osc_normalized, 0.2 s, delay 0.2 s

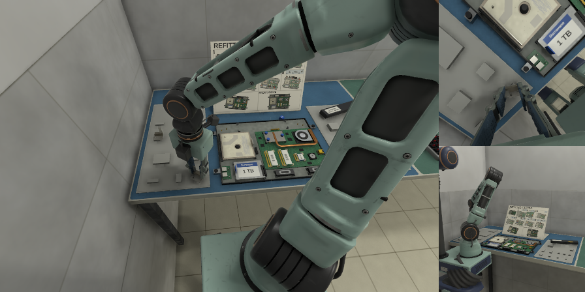R 298 167 889, 0 0 -100, -55 -84 0, 30. Base. Head -6 52. Camera -5 127 1398, 61 -6 -79, -10 -99 0

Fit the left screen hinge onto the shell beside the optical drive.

[0.028, -0.015, 0.056, 0.000, 0.001, 0.028, 0.68, 0.000, 0.000, 0.000, 0.000, 0.000]
